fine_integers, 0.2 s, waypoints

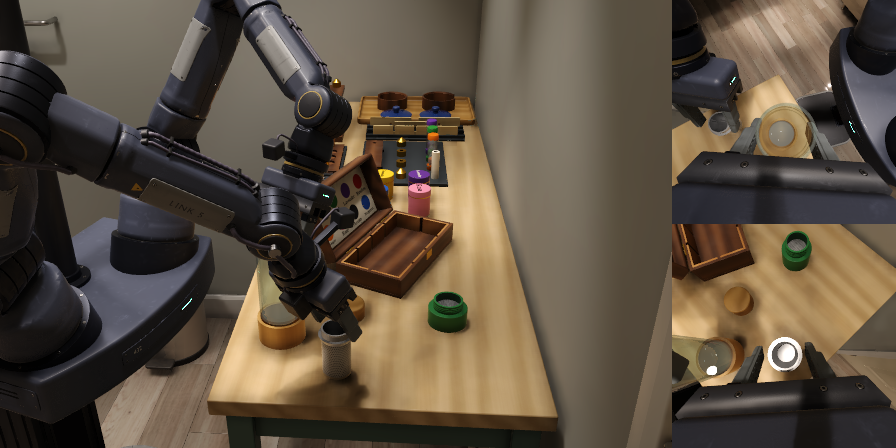R 495 -21 90, 18 43 -89, 92 -39 0, 59. L 378 26 157, -17 -51 -85, -95 32 0, 63. Base. Camera 813 -777 672, -34 82 -46, 93 37 -2
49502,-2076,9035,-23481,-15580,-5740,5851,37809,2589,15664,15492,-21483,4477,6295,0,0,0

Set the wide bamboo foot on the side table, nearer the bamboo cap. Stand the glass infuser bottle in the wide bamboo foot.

49488,-2077,9071,-23482,-15594,-5756,5851,37858,2667,13578,15497,-21477,4479,5295,-1,-6,-3
